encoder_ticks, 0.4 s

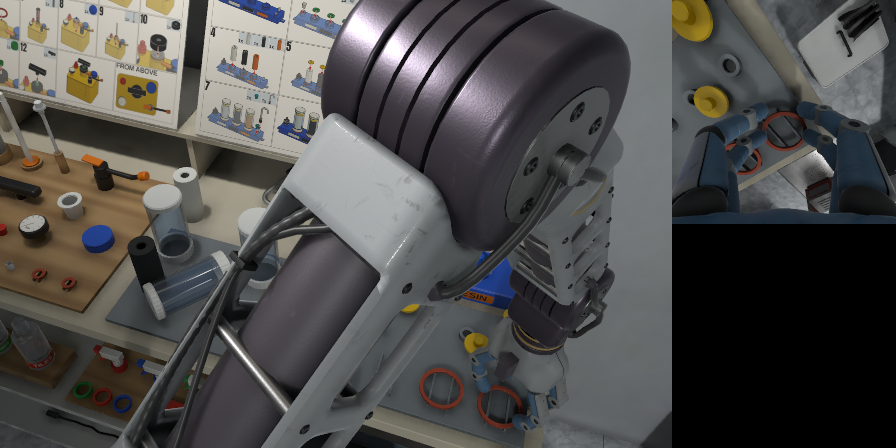R joints 32 36 114 0 27 93, 729 -275 33, 5 -3 -100, -58 -82 0, 31, tips 18 -24 146, 18 22 146, -18 30 146, -18 -30 147. Torso joints 392. Camera 287 -162 748, 66 21 -72, 32 -95 2
2412,2461,3342,2047,2353,3108,31,18,-24,146,18,22,146,-18,30,146,-18,-30,147,392

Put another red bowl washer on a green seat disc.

2410,2458,3341,2046,2357,3112,36,18,-26,146,18,26,146,-18,21,146,-18,-22,147,391
